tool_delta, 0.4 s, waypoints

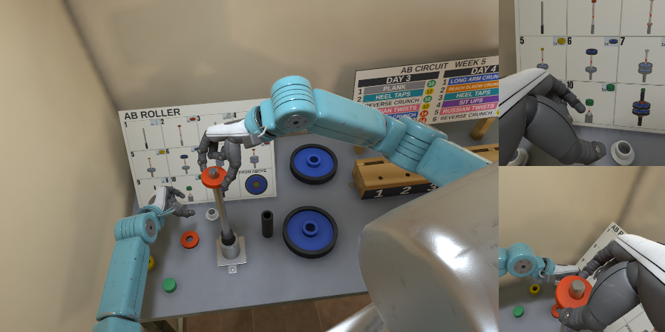R -98 532 412, -32 88 -35, -73 1 68, 30, tips 14 15 124, 15 75 125, 6 45 62. L -216 784 507, 52 79 32, 52 0 -86, 31, tips 15 -15 124, 15 -79 125, 6 -44 74. Base. Camera 1683, -4 78 63, 100 5 0

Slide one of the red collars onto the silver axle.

R484500528500503500485t502519497i502481496m500500501 L498504525495498506501t500501500i500500500m500500500
